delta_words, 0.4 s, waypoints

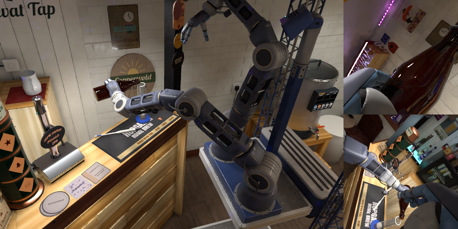R 107 424 1084, 0 100 0, -96 0 -27, 81, tips 13 -10 103, 18 89 104, 3 90 105, -11 90 102. L -279 709 1143, -34 60 72, 35 80 -49, 60, tips 12 -4 104, 17 -83 106, 3 -70 106, -11 -73 102. Camera 949, 1 60 80, 100 -2 0

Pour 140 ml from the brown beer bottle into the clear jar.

R tipaway 0 L right 1 up 3 tipleft 1 close 15t503458490i500520502m501511498r500504500
